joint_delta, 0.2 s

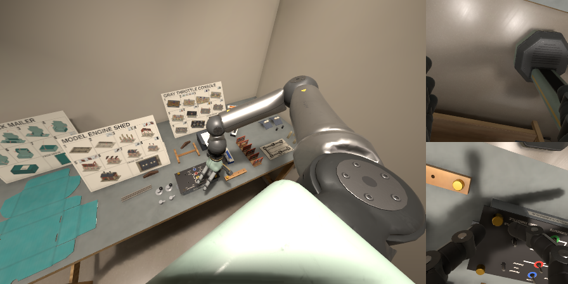R joints 87 53 -114 119 -68 -15 52, 407 -263 81, 0 -1 -100, -20 98 -1, 23, tips 0 -21 145, 23 102 129, 0 20 146, -23 103 129. L joints 13 146 -25 128 -48 38 -147, 317 483 384, 0 0 -100, 0 -100 0, 126, tips 0 76 145, 23 -74 147, 0 -74 147, -23 -74 147. Torso joints 863. Base. Head -34 49. Camera 118 -44 737, 54 -37 -75, -57 -82 0

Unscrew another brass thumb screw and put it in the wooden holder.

R483492497480515491487495t500503499i500500501m500494498r500498502 L500500500500500500500500 B500500500
